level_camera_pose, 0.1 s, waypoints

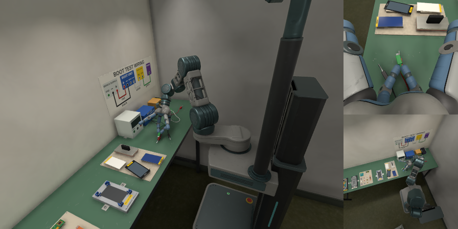R -126 582 850, -26 74 -62, -45 47 76, 121, tips 0 -126 136, 126 0 136, 0 13 159, -13 0 159. Base. Camera 635, -4 49 87, 100 9 0
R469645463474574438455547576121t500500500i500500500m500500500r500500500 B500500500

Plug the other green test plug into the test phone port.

R469644462474574438454547576106m500491496r509500495
